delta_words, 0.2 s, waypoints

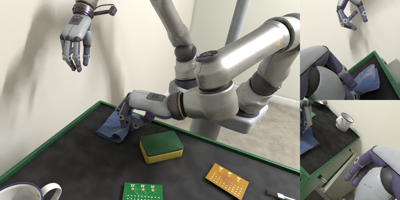R -205 282 615, -2 100 -9, -23 -9 -97, 37, tips 17 25 137, 25 78 138, 5 78 138, -11 31 88. L -36 363 430, -46 88 10, 82 47 -33, 2, tips 16 -39 137, 23 -57 139, 6 -58 138, -11 -29 80. Camera 1354, 4 55 83, 100 -7 0

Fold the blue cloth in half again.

R right 0 close 1t500501499i500500500m500500500r500500500 L left 2 up 14 away 3 open 38t500518499i502476500m500479500r500498508
